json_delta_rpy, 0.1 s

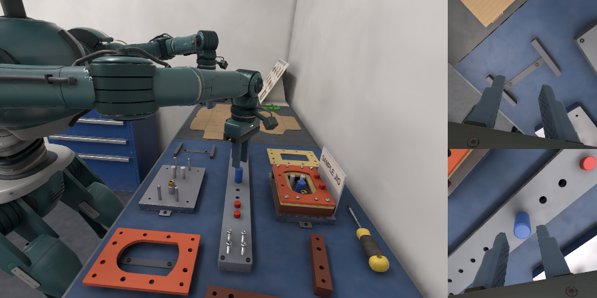R 539 23 895, 0 0 -100, -50 -87 0, 33. L 408 287 977, 0 0 -100, 61 -79 0, 40. Base. Camera 522 -551 1202, -5 90 -43, 100 7 4

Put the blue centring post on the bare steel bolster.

{"right": {"position": {"x": -0.4, "y": 0.3, "z": -5.5}, "rotation": {"roll": 0.0, "pitch": -0.3, "yaw": -0.2}}}
